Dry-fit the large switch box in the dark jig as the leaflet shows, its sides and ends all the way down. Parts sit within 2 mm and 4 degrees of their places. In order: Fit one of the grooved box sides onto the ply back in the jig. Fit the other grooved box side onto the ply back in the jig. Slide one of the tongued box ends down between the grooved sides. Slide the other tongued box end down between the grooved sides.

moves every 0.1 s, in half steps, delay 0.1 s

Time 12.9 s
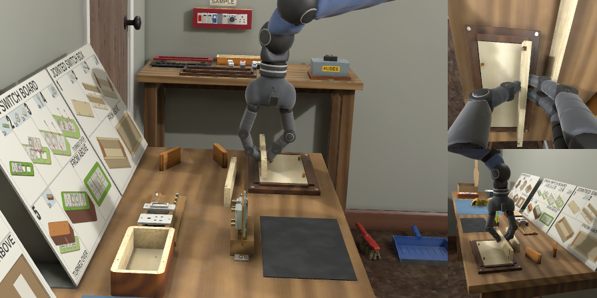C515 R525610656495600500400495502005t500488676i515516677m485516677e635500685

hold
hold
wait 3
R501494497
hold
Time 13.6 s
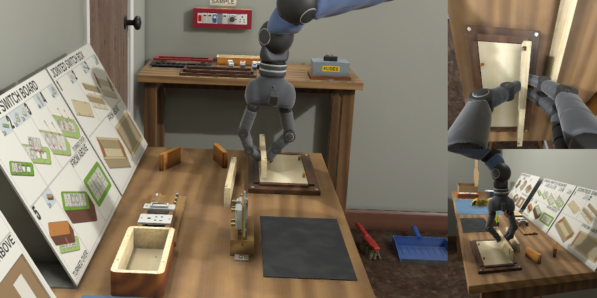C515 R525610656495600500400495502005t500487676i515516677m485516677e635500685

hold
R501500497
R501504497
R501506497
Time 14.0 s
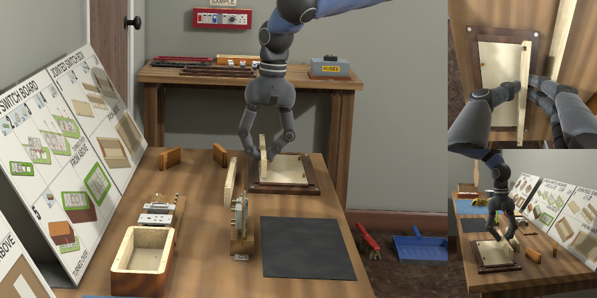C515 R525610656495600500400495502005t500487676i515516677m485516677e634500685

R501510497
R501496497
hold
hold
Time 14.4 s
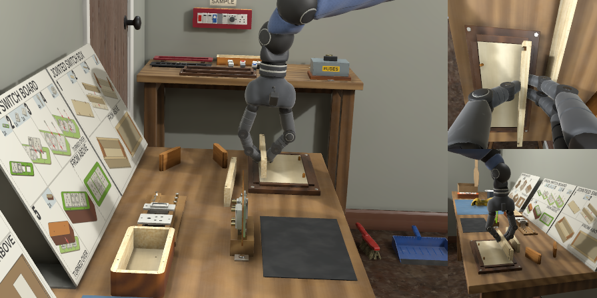C515 R525610656495600500400495502005t500487676i515516677m485515677e634500685

hold
hold
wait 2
R499494498
R499494498500498500500
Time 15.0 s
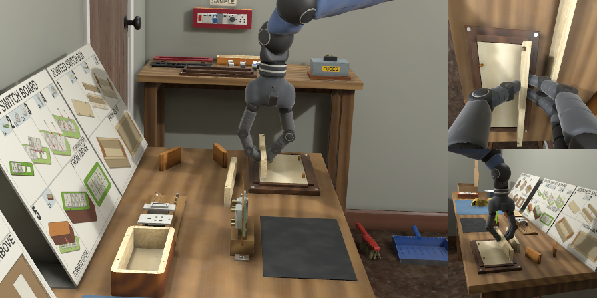C515 R525610656495600500400495502005t500487676i515516677m485515677e634500685

hold
R502498499
R502502499
R501506497
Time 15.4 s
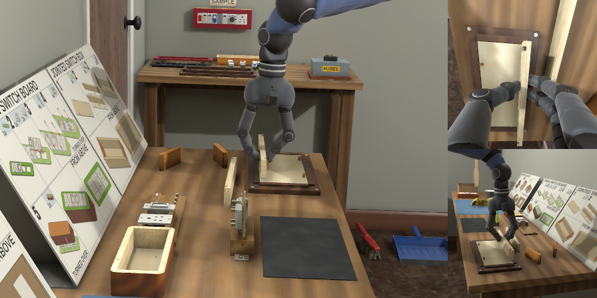C515 R525610656495600500400495501005t500487676i515516677m485516677e634499685

R501508497
R503506497
R503506497
R501506497
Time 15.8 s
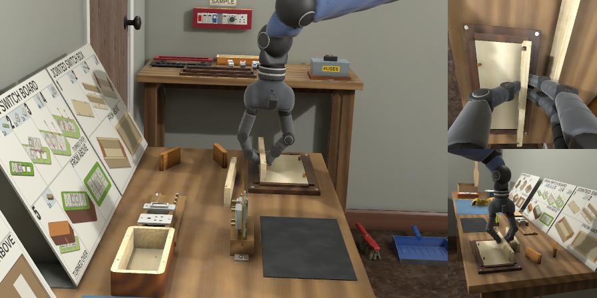C515 R525612656495600500400495501005t500487676i515516677m485515677e634500686

R501508497
R501496497
hold
R501498497
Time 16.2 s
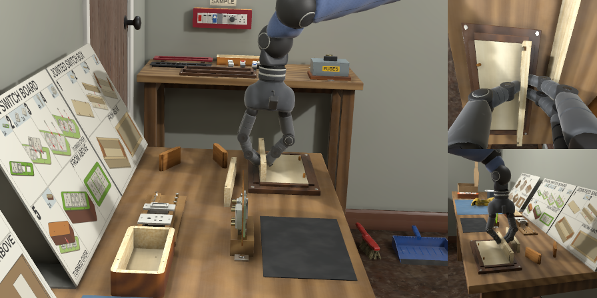C515 R525612656495600500400495501005t500487676i515515677m485515677e634501686

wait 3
Rt500516492i500488495m500487495
Rt500504498i500497499m500497499
Rt500499500i500501500m500501500
Rt500498500i500502500m500502500
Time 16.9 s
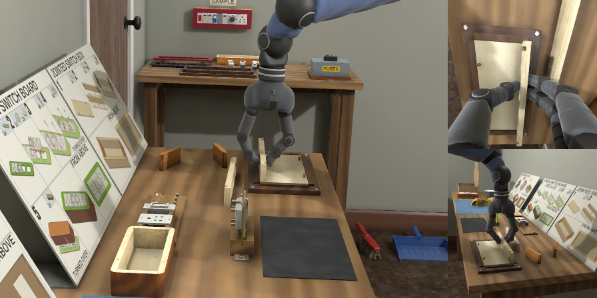C515 R525612656495600500400495501007t500486676i515516677m485516677e634501686

Rt500497500i500503500m500503500
Rt500493500i500505500m500505500
Rt500483500i500514501m500514501
Rt500486500i500511501m500511501
hold
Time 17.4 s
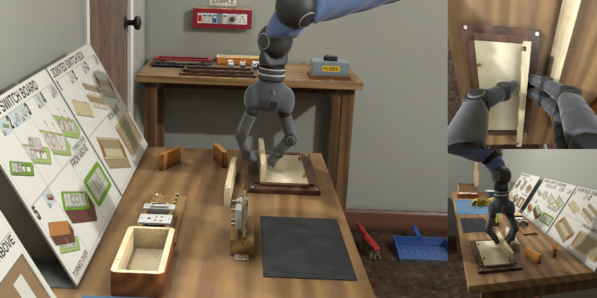C515 R525612656495600500400495501023t500477676i515523677m485523677e633501686

hold
R501494497
R501482497
R499466494
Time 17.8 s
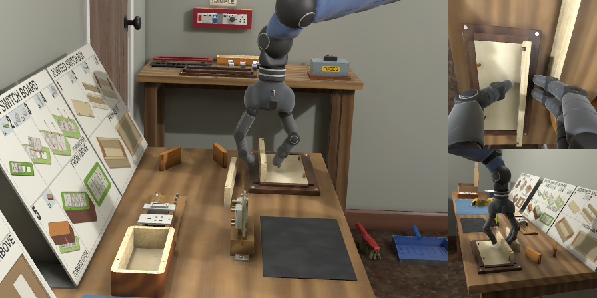C515 R525612656495600500400495501039t500468676i515530678m485530678e633500686

R491446480500502500500
R476438462
R456452437501504502500
R444476420501504502500e436482476
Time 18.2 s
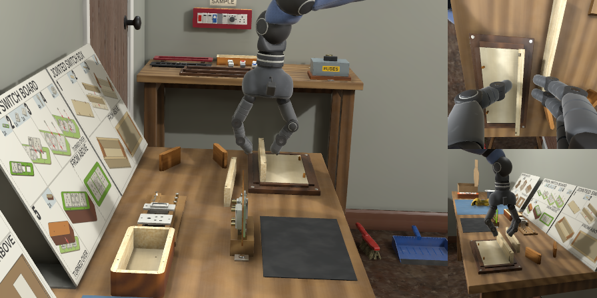C515 R522603652495600500400495502039t500468676i515530678m485530678e633495681

R441492417499504503500e423508495
R446500424499504503500e429512499
R461506443e446510498
R475506459499502503500e460518509
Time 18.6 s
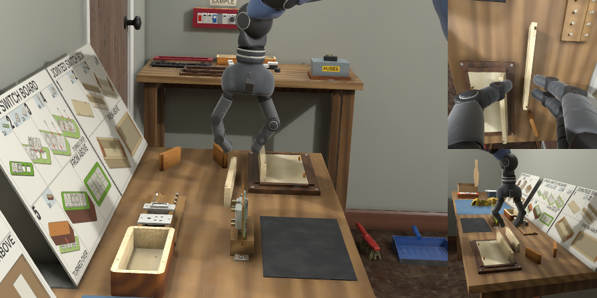C515 R510600636494600501400494505039t500468676i515530678m485530678e618493676

R487506477e475528522
R495506489e485526524
R500504496
R501502497
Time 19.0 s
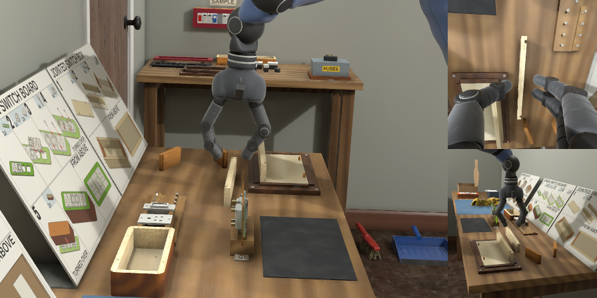C515 R506602631493600501400493506039t500468676i515530678m485530678e611496678

R501500497
hold
hold
R501510497t500504500i500495500m500495500
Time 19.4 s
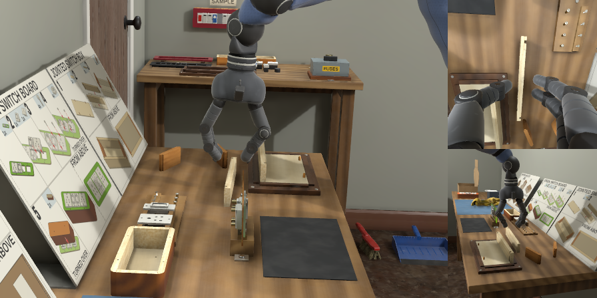C515 R506603630493600501400493506039t500468676i515530678m485530678e611496678

R501524497
R501538497t500504500m500495500
R501544497t500504500i500495500m500495500
R501542497t500504500m500495500
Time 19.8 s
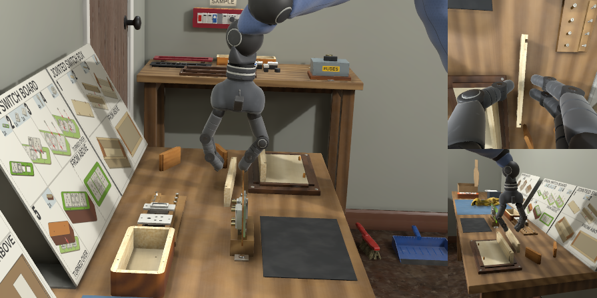C515 R506609630493600501400493506030t500473676i515526678m485525678e609498679

R502532499t500504500i500496500m500495500
R502520499t500504500i500495500m500495500
R502512499t500504500m500495500
R501506497t500504500i500495500m500495500
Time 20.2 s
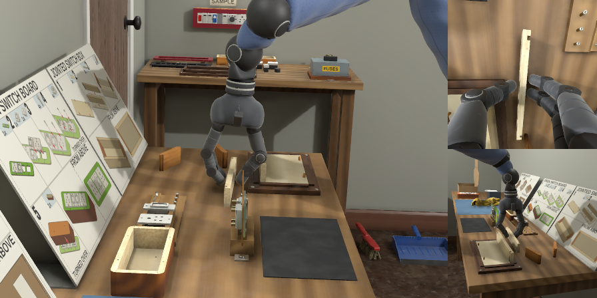C515 R506616630493600501400493506019t500478676i515520678m485519678e607501681

R501502497t500504500i500495500m500495500
Rt500504500i500495500m500495500
Rt500504501i500495500m500495500
Rt500499501i500495500m500499500
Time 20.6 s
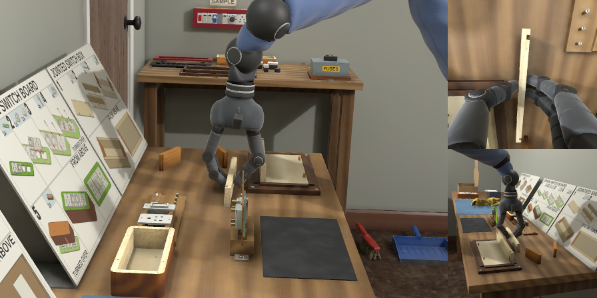C515 R506617630493600501400493506010t500482676i515515678m485514678e606501682

Rt500504498i500497498m500496498
Rt500515493i500490495m500488495
Rt500525488i500484492m500482492
Rt500526486i500481491m500479490
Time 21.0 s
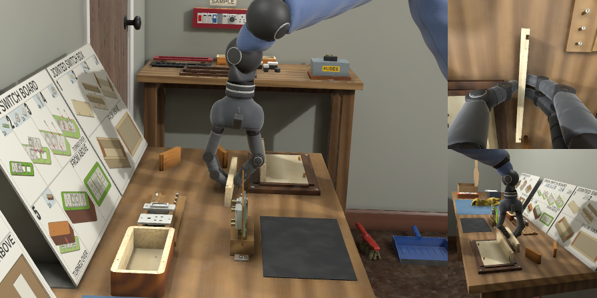C515 R506617630493600501400493506007t500483676i515513677m485513678e606501682

Rt500525487
Ri500480491
R501484497
R504468498
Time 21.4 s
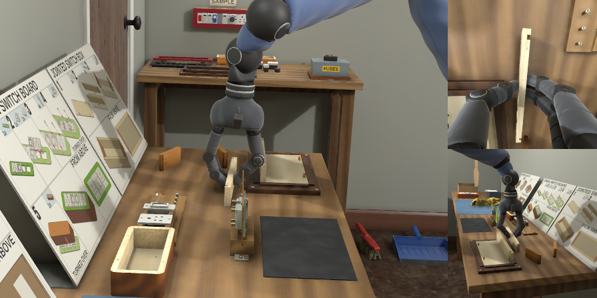C515 R506617630493600500400493506005t500485675i515513677m485513678e606501682

R504438498
R504416500
R521404512e545480493
R544410529500498500500
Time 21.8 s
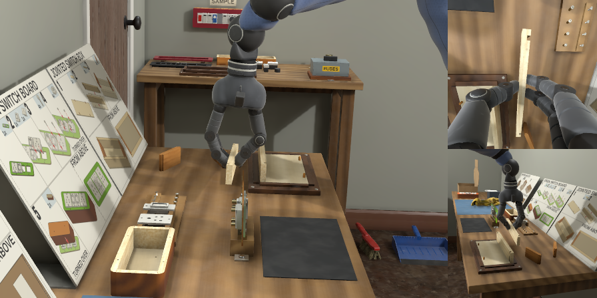C515 R507603631493600500400493506005t500485675i515513677m485513678e611497679

R570442547
R588474559502496499500
R596494566
R596500566501496497500
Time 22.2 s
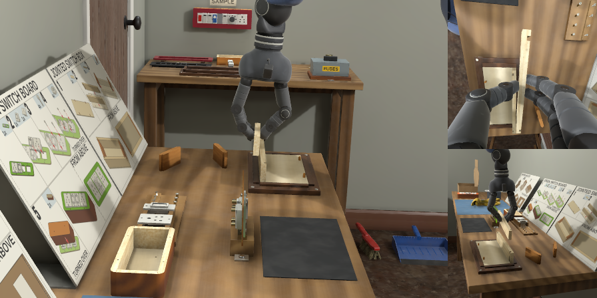C515 R522593642492600500400492504005t500485675i515513677m485513678e629499684

R596502566501496497500
R592510563
R577536553504498498500e578540522
R554560537e562504496
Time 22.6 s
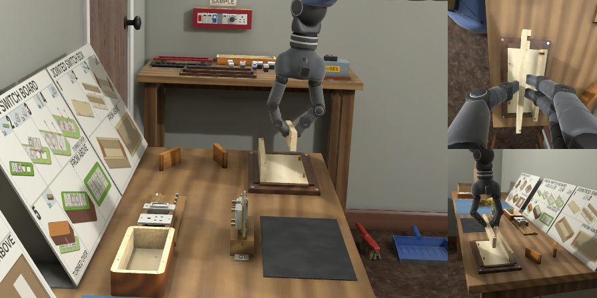C515 R541595656491600499400491502005t500485675i515513677m485513678e649511694

R530560517e537480481
R511544504e515478480
R504526498e506482484
R502512499500500500500e506484489
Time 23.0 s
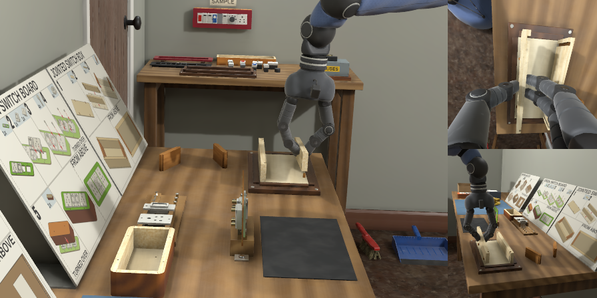C515 R547607660493600500400493501005t500485675i515513677m485513678e658509691

R502506499e506486489
R502504499e507490490
Re505498498
hold
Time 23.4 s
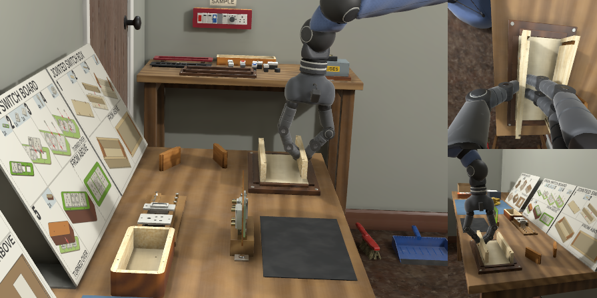C515 R547608660493600501400493501005t500485675i515513678m485512677e659504687

hold
hold
R503496497
R503492497500496500500
R504490498
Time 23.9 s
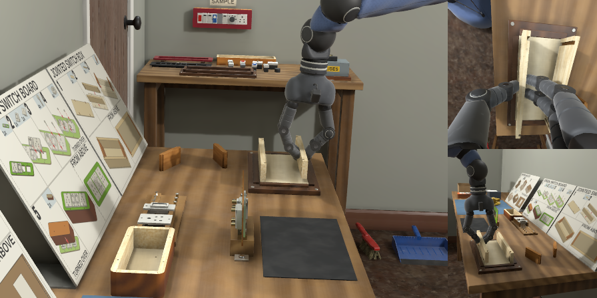C515 R547608660493600501400493501005t500485675i515513678m485512677e659504687

R505494498
hold
hold
R503502497
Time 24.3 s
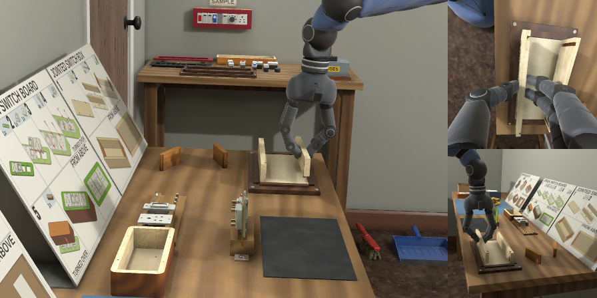C515 R548607660493600501400493499005t500485675i515513678m485512677e660503687

R503506497
R501508497
R502508499
R502508499
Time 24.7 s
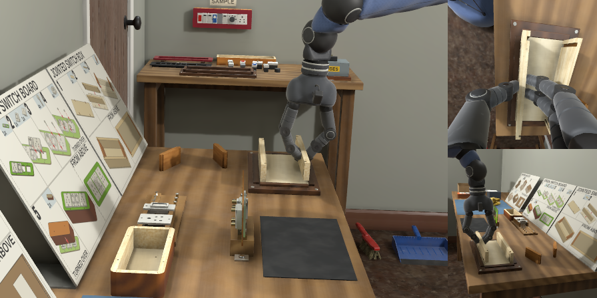C515 R548609660493600501400493499005t500485675i515513678m485512677e659504687

R502510499
R502510499
R502496499500500500500
hold
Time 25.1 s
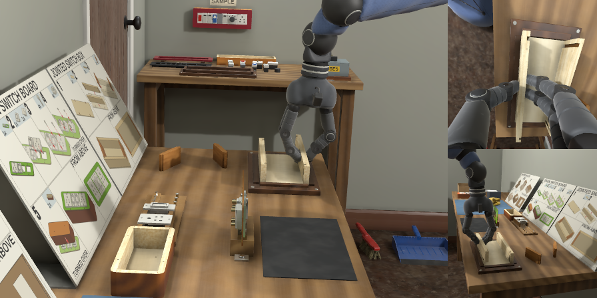C515 R548610660493600502400493499005t500485675i515513678m485513677e659504688

hold
hold
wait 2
R502492499498500501500
R502488499
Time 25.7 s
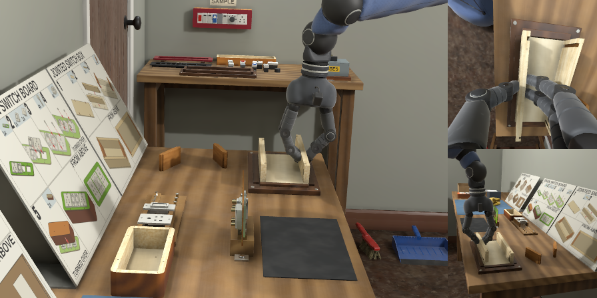C515 R548609660493600502400493499005t500485675i515513678m485513677e659504687

R502486499
R501488497
R501490497
Rt500523489i500479490m500479491
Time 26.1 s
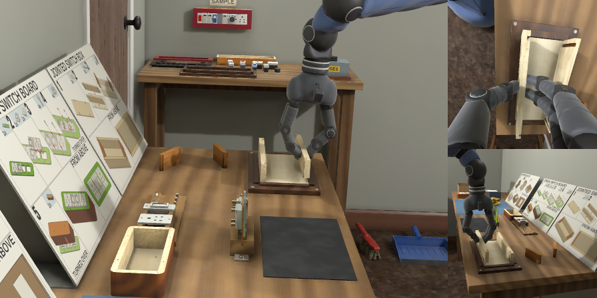C515 R548607660492600501400492499005t500485675i515513678m485513678e660504687

hold
R501496497
hold
hold
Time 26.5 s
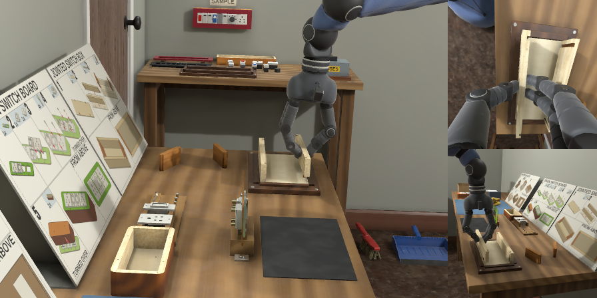C515 R548607660492600501400492499005t500485675i515513678m485513678e660504687

hold
R504500498502502499500
R504502498502504499500
hold
R501500497
